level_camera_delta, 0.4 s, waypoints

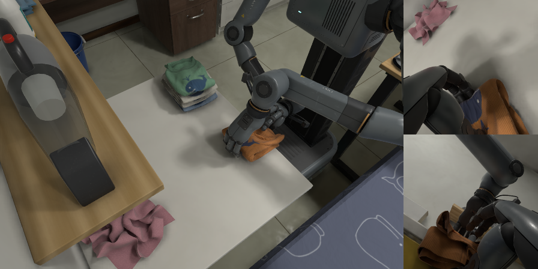R 199 746 540, -70 26 -67, -19 -97 -18, 64, tips 17 5 124, 27 85 124, 6 87 124, -16 85 121. L 124 728 496, 20 96 18, 76 -27 60, 55, tips 16 -11 123, 27 -83 124, 6 -83 124, -16 -83 121. Base. Camera 1496, 0 82 57, 100 0 0

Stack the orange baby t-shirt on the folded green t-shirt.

R501498501501500499485t500510500i500493500m500495500r500492500 L500500500500500500501t500500500i500500500m500500500r500500500 B500500500
